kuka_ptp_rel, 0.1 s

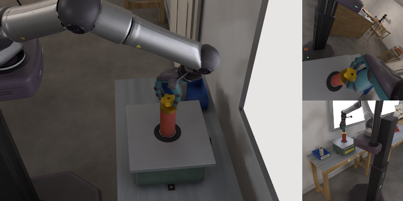R joints 38 66 34 63 -9 86 -137, 539 -132 309, 0 0 -100, -58 81 0, 38, tips 15 19 124, 24 72 126, 7 72 125, -10 40 65, -22 40 59. Torso joints 874. Camera 338 -938 1098, 13 71 -69, 98 -19 -1

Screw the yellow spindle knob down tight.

PTP_REL {A1 2.37, A2 -2.18, A3 -0.47, A4 4.68, A5 4.55, A6 -7.41, A7 5.78}
GRIP(22.1)
SET_thumb({thumb_x 0.0, thumb_y 1.2, thumb_z -0.7})
SET_index({index_x 0.0, index_y -1.5, index_z -0.6})
SET_middle({middle_x -0.4, middle_y -1.5, middle_z -0.4})
SET_ring({ring_x 0.0, ring_y 0.0, ring_z -1.6})
